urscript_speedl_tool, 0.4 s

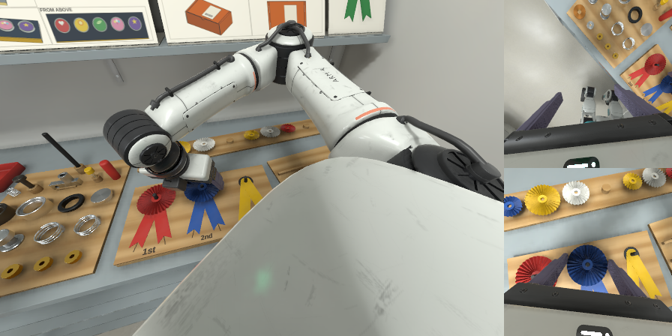R -141 369 298, 4 90 43, 99 0 -11, 98. L -367 168 -43, 0 100 0, 35 0 94, 128. Base. Head -52 46. Camera 416, 0 72 70, 100 0 0

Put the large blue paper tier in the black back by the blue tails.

speedl(in_tool([-0.011, 0.000, 0.019, 0.00, 0.00, 0.00]), a=5) # right
rq_move(66) # right
speedl(in_tool([0.000, 0.000, 0.000, 0.00, 0.00, 0.00]), a=5) # left
rq_move(0) # left
set_base([0.000, 0.000, 0.000])
set_head([0.00, 0.00])
